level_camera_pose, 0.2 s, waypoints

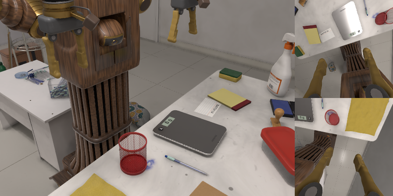R -185 257 572, 0 100 0, -68 0 -74, 59. L 117 265 842, 0 100 0, -68 0 -73, 100. Camera 591, 0 52 86, 100 0 0
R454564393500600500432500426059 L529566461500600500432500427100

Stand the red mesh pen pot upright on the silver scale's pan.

R459573392500600499432500426028 L534565465500600500432500427100
